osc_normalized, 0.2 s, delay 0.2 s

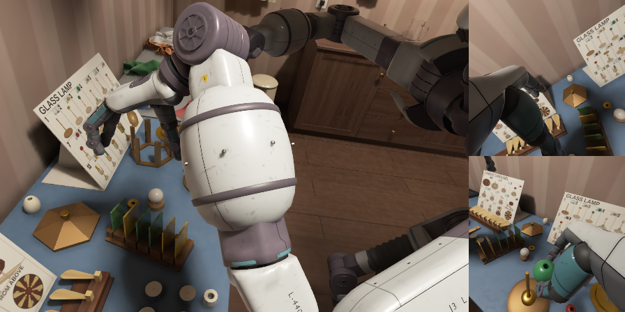R 672 -236 985, -11 41 -90, 96 28 1, 27, tips 22 25 153, 22 89 154, 9 55 79. L 769 127 1112, 0 0 -100, -100 0 0, 119, tips 22 14 152, 30 -130 154, 6 -130 154. Base. Camera 618 588 1481, -4 -79 -61, -99 -6 14

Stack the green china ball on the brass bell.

[-0.024, 0.094, -0.025, 0.000, 0.000, 0.000, 0.80, 0.000, 0.000, 0.000, 0.000, 0.000, 0.000, 0.000, 0.000, 0.000, 0.000, 0.000, 0.000, 0.000, 0.000, 0.000, -1.00, 0.000, 0.000, 0.000, 0.000, 0.000, 0.000, 0.000, 0.000, 0.000, 0.000, 0.000, 0.000]
